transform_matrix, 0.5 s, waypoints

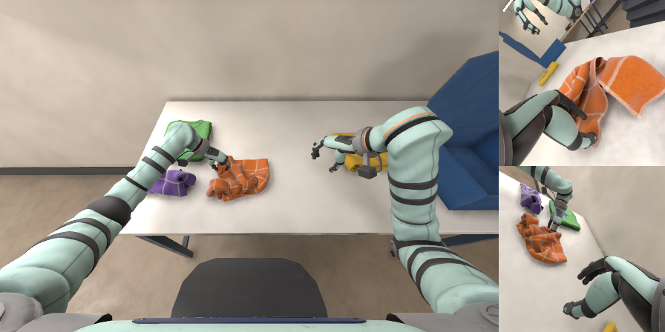R 411 -210 187, 0 0 -100, 82 57 0, 44, tips 12 11 105, 18 68 106, 3 68 106. L 507 110 13, 0 -4 -100, 3 100 -4, 15, tips 12 -19 104, 13 -56 105, 5 -36 62. Base. Head 0 48. Camera 130 0 565, 58 0 -82, 0 -100 0
right matrix: -0.573 0.820 0.000 0.411 0.820 0.573 0.003 -0.210 0.002 0.001 -1.000 0.187; gripper: 0.044; thumb: 0.012 0.011 0.105; index: 0.018 0.068 0.106; middle: 0.003 0.068 0.106
left matrix: -1.000 0.031 0.001 0.507 0.031 0.999 -0.039 0.110 -0.003 -0.039 -0.999 0.013; gripper: 0.015; thumb: 0.012 -0.019 0.104; index: 0.013 -0.056 0.105; middle: 0.005 -0.036 0.062
base: 0.000 0.000 0.000
head: -0.001 0.836

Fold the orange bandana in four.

right matrix: -0.573 0.820 -0.001 0.412 0.820 0.573 0.002 -0.210 0.002 0.001 -1.000 0.187; middle: 0.003 0.068 0.105
left matrix: -1.000 0.031 -0.002 0.507 0.031 0.998 -0.049 0.109 0.000 -0.049 -0.999 0.009; gripper: 0.000; thumb: 0.015 -0.043 0.097; index: 0.016 -0.035 0.097; middle: 0.005 -0.036 0.060
